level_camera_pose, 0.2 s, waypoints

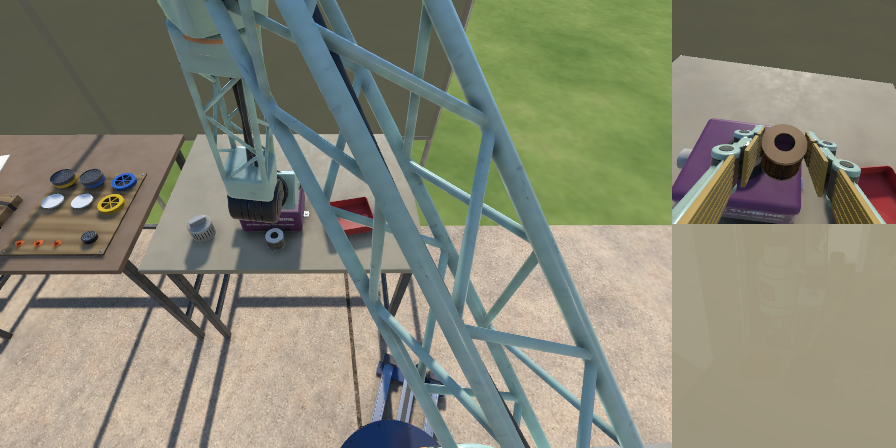R -151 639 650, -1 63 78, 100 1 0, 54. Base. Camera 832, 0 79 61, 100 0 0
R462660413499563578600501500054 B500500500

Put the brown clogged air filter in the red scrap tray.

R477664406502562578600500498052
